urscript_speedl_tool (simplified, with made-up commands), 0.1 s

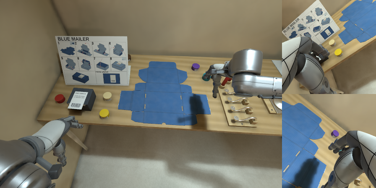R 316 531 434, -1 99 -11, 7 11 99, 104, tips 9 -10 133, 25 112 135, 6 113 135, -11 113 131. L -234 480 152, 0 100 0, -7 0 -100, 104, tips 9 10 133, 25 -112 135, 6 -113 135, -11 -113 131. Base. Camera 743, -1 81 59, 100 1 0

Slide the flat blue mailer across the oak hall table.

right: speedl(in_tool([-0.012, 0.096, 0.069, 0.14, 0.00, 0.00]), a=5)
right: rq_move(0)
right: set_thumb([0.000, 0.000, 0.000])
right: set_index([0.000, 0.000, 0.000])
right: set_middle([0.000, 0.000, 0.000])
right: set_ring([0.000, 0.000, 0.000])
left: speedl(in_tool([0.086, -0.252, 0.072, -0.15, 0.00, 0.00]), a=5)
left: rq_move(0)
left: set_thumb([0.000, 0.000, 0.000])
left: set_index([0.000, 0.000, 0.000])
left: set_middle([0.000, 0.000, 0.000])
left: set_ring([0.000, 0.000, 0.000])
set_base([0.000, 0.000, 0.00])
